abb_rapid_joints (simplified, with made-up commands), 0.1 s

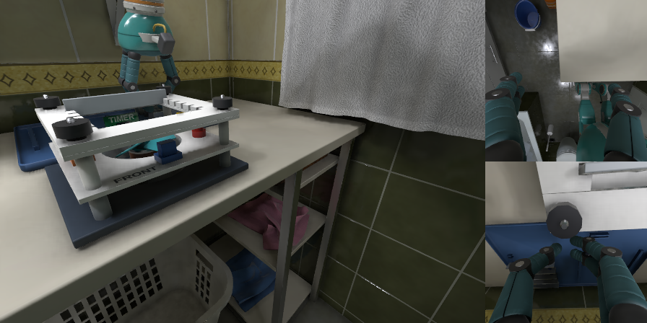R joints 104 65 -67 93 81 -83 -42, 613 -210 814, 21 1 -98, -8 100 -1, 12, tips 0 -15 145, 12 14 147, -12 14 146. L joints 75 82 -18 131 -76 111 -21, 382 269 904, 0 0 -100, 0 -100 0, 126, tips 0 75 145, 12 -74 147, -12 -74 147. Torso joints 345. Base. Head -40 26. Camera 160 -59 897, 69 -58 -44, -64 -76 0
T_ROB_R: MoveAbsJ [103.6,65.0,-66.7,93.0,80.6,-82.8,-42.3], v10, fine, tool0;
T_ROB_R: g_MoveTo 11.8;
T_ROB_R: Set_thumb [0.0,-15.2,145.5];
T_ROB_R: Set_index [11.5,13.9,146.8];
T_ROB_R: Set_middle [-11.5,13.6,146.3];
T_ROB_L: MoveAbsJ [75.4,82.0,-17.9,130.9,-75.8,110.6,-21.1], v10, fine, tool0;
T_ROB_L: g_MoveTo 126.1;
T_ROB_L: Set_thumb [0.0,75.1,145.4];
T_ROB_L: Set_index [11.5,-74.1,146.5];
T_ROB_L: Set_middle [-11.5,-74.1,146.5];
Set_torso [345.4];
Set_base [0.0,0.0,0.0];
Set_head [-40.1,25.9];

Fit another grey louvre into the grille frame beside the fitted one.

T_ROB_R: MoveAbsJ [103.9,64.5,-69.0,86.7,83.4,-80.8,-63.2], v300, fine, tool0;
T_ROB_R: g_MoveTo 11.7;
T_ROB_R: Set_thumb [0.0,-15.3,145.5];
T_ROB_R: Set_index [11.5,13.4,146.7];
T_ROB_R: Set_middle [-11.5,13.7,146.3];
T_ROB_L: MoveAbsJ [75.5,82.1,-17.9,130.9,-75.7,110.7,-21.0], v10, fine, tool0;
Set_torso [344.5];
